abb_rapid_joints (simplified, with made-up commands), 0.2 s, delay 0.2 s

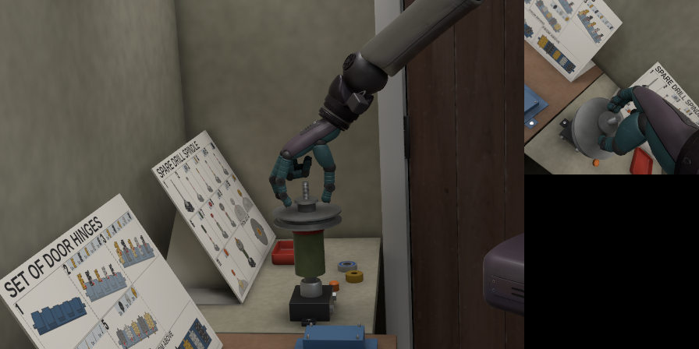R joints -18 17 -6 109 48 34 -76, 494 186 214, 0 0 -100, 60 80 0, 52, tips 15 13 124, 24 80 125, 6 80 125, -10 40 66, -22 39 60. Torso joints 674. Base. Camera -562 1080 559, 78 -59 -21, -61 -79 -7
MoveAbsJ [-17.7,16.7,-5.7,108.9,47.7,33.8,-76.1], v10, fine, tool0;
g_MoveTo 52.1;
Set_thumb [15.1,13.2,124.1];
Set_index [23.5,80.1,125.3];
Set_middle [6.1,80.5,125.4];
Set_ring [-9.8,40.3,65.8];
Set_little [-21.5,38.6,59.6];
Set_torso [674.3];
Set_base [0.0,0.0,0.0];

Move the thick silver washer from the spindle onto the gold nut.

MoveAbsJ [-17.6,16.9,-5.6,108.6,47.6,34.2,-76.4], v10, fine, tool0;
g_MoveTo 20.7;
Set_thumb [15.1,21.7,124.2];
Set_index [23.6,73.0,125.4];
Set_middle [6.1,73.4,125.5];
Set_ring [-9.8,41.0,65.5];
Set_little [-21.3,38.7,59.7];
Set_base [-0.1,0.1,0.0];
